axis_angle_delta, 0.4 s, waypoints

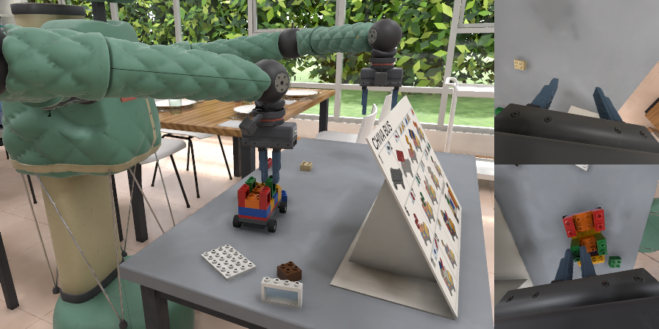R 675 -302 849, 2 1 -100, -100 3 -2, 14. L 897 102 927, 0 0 -100, 100 -4 0, 67. Base. Camera 874 -1083 1154, -29 90 -32, 95 30 -2

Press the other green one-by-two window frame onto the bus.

right position: 0.1 0.0 -0.7; rotation: 0.01 0.98 0.21 0.2; gripper: 0.7
left position: 0.0 0.0 0.0; rotation: -0.32 -0.07 -0.95 0.5
base: 0.0 0.0 0.0
